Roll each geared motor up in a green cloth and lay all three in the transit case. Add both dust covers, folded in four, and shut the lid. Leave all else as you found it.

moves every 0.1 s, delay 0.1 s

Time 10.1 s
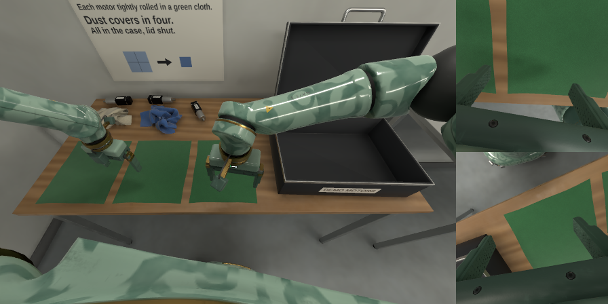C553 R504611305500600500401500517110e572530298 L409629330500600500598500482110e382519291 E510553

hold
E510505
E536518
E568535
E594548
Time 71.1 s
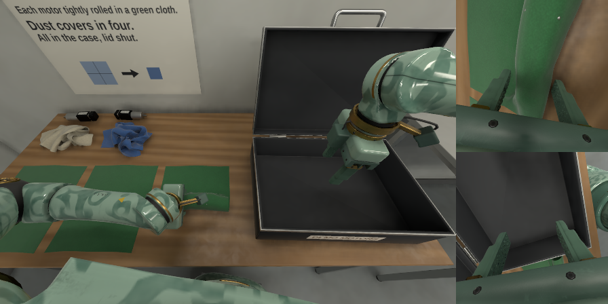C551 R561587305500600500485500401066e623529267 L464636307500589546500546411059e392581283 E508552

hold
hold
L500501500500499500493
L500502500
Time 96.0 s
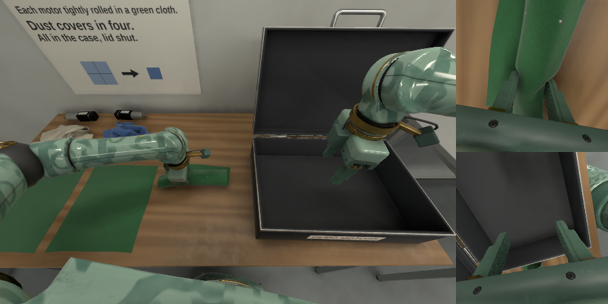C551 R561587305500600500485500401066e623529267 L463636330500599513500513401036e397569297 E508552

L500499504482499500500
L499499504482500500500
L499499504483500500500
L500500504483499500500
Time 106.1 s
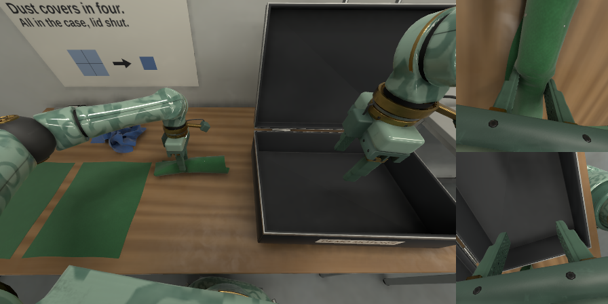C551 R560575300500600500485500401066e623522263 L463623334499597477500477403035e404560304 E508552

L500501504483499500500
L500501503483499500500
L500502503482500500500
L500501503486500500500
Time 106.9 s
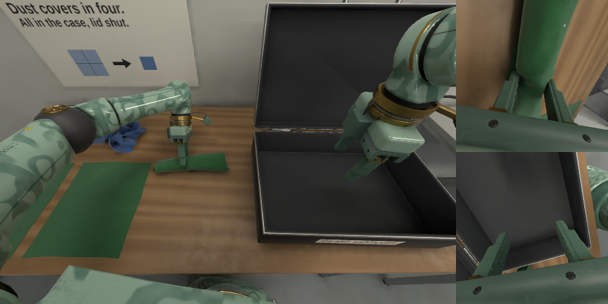C551 R560575300500600500485500401066e623522263 L463622336500582443500443418035e421560311 E508552

hold
L500500501500500500510
L500499502500500500513
L500498502
L499497502502500500509
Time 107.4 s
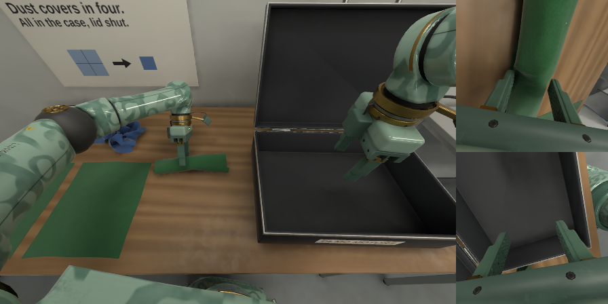C552 R560575300500600500485500401066e623522263 L463622336500582443500443418048e422560311 E508552

L499495502504500500500
L499494503506500500509
L500493503508500500500
L500493502509500500500
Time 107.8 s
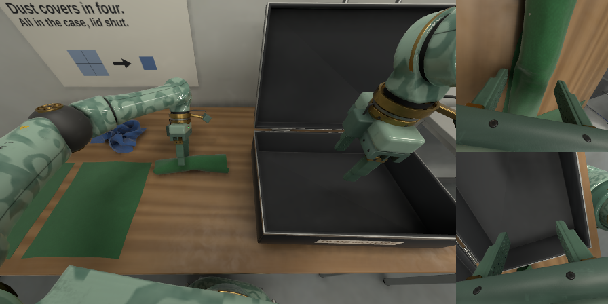C552 R560575300500600500485500401066e623522263 L463621338500585448500448415066e419558310 E508552

L500494501512500500500
L500496499515500500500
L500497498516500500500
L500497498517500500503
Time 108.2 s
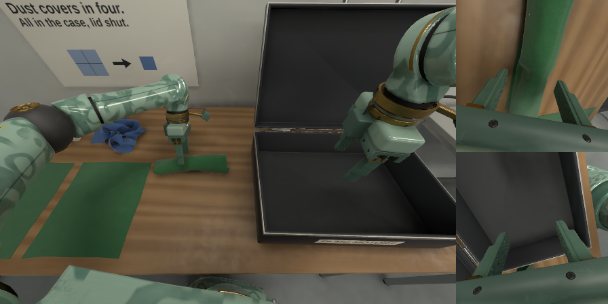C552 R560575300500600500485500401066e623522263 L463619338500593464500464407066e411557308 E508552

L500497498517501500500
L500497498516501500500
L500498498515500500500
L500499497514500499500
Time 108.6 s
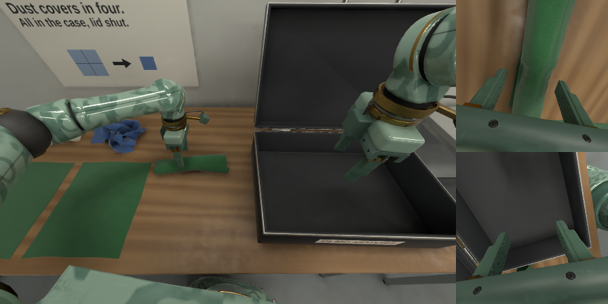C552 R560575300500600500485500401066e623522263 L463617338499599488500488401069e403557304 E508552

L500500497513500500500
L500500497513500500500
L500500497513500500500
L500500497513500500500
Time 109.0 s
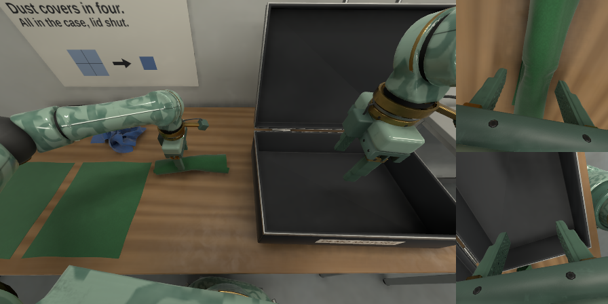C552 R560575300500600500485500401066e623522263 L463617337500600509500509400069e398558300 E508552

L500500496513500500500
L500500497512500500500
L500500498508500500500
hold
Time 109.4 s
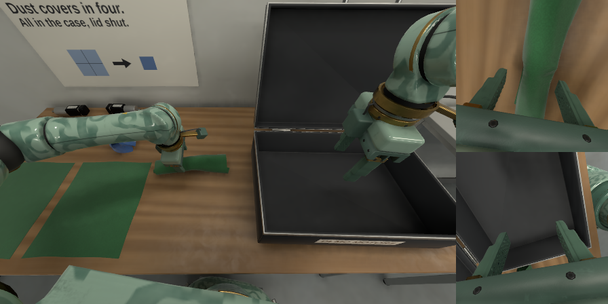C552 R560575300500600500485500401066e623522263 L463617336500596528500528404069e394559297 E508552

hold
hold
L500501497503500500496
L500504495507500500493
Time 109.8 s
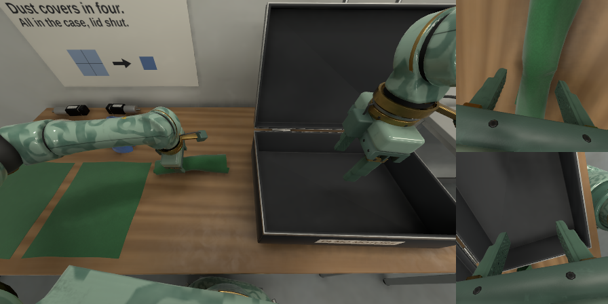C552 R560575300500600500485500401066e623522263 L463617335500595530500530405069e394560297 E508552

L500506495510500500500
L501506495509500500500
L501503497506501500500
hold
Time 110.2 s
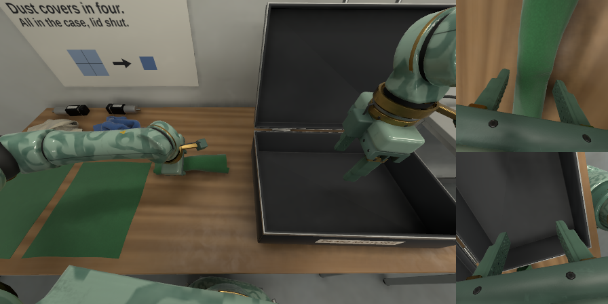C551 R560575300500600500485500401066e623522263 L463620334500591541501541409062e393562295 E508552

L500500499500500500500
hold
L500500500500500500493
L499503501
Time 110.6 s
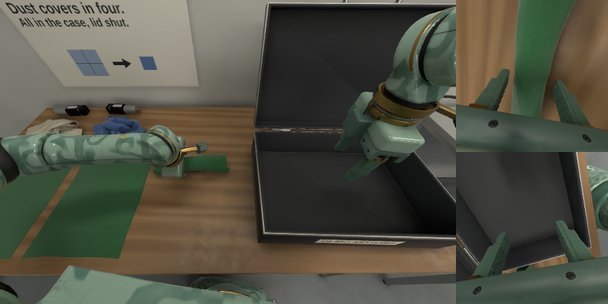C552 R560575300500600500485500401066e623522263 L463620333500590543500543410062e392563294 E508552

L499507502500499501493
L499507502
L500504502500500500493
hold
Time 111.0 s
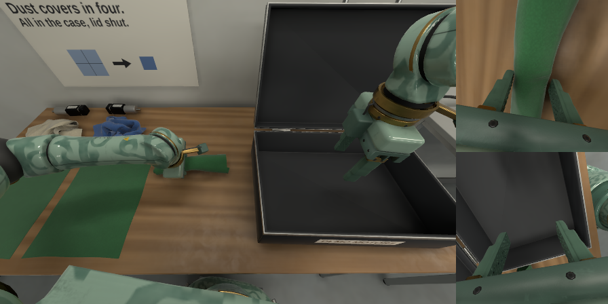C552 R560575300500600500485500401066e623522263 L463622334499590543500543410043e393564295 E508552

hold
hold
L500500499500500500495
hold
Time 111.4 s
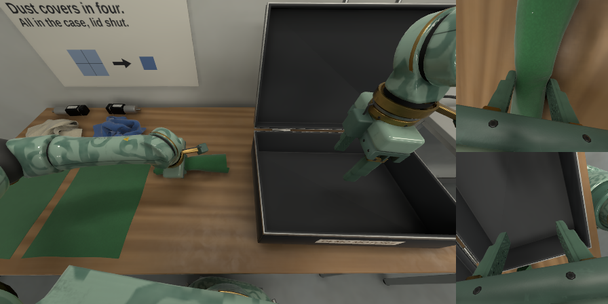C552 R560575300500600500485500401066e623522263 L463623335499590543500543410039e393564294 E508552

hold
hold
L500500499500500500495
hold
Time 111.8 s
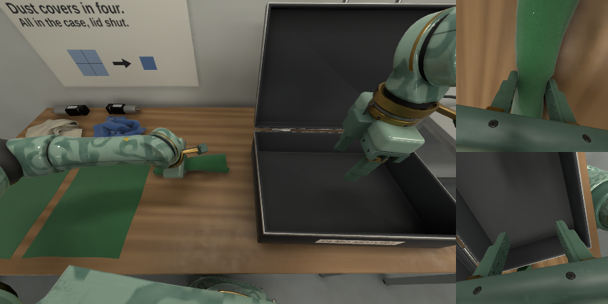C552 R560575300500600500485500401066e623522263 L463623335499590543501543410037e393564294 E508552

hold
hold
L500501500500500500493
hold
hold
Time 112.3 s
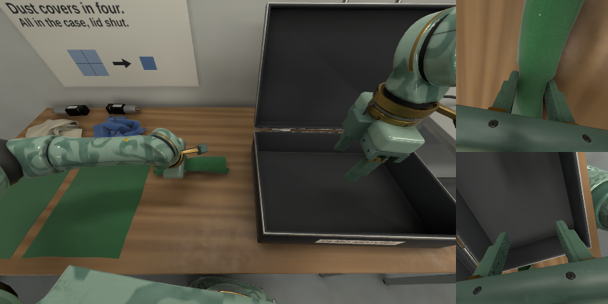C551 R560575300500600500485500401066e623522263 L463623335499590544501544410036e393564294 E508552

hold
L500501500495500500500
L500501501488500500500
L500501502483500500500
L500501503482500500500
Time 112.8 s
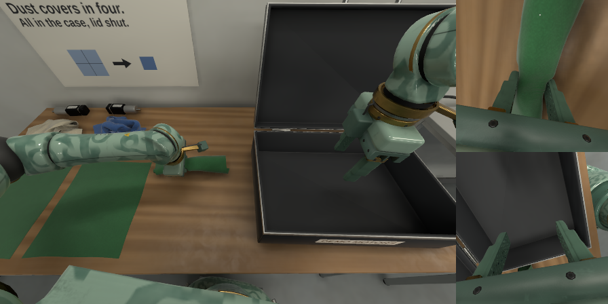C551 R560575300500600500485500401066e623522263 L463623335499593536501536407037e394563296 E508552

L500501503482500500500
L500501503481500500504
L500501503481500500500
L500501502482500500500
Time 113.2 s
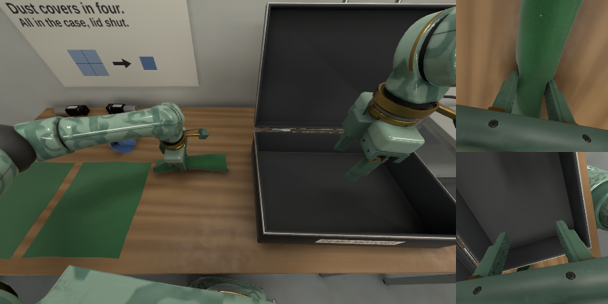C551 R560575300500600500485500401066e623522263 L463623336499599510501510401037e398560300 E508552

L500501502482500500500
L500500502482500500500
L500500502482500500500
L500499503483500500500
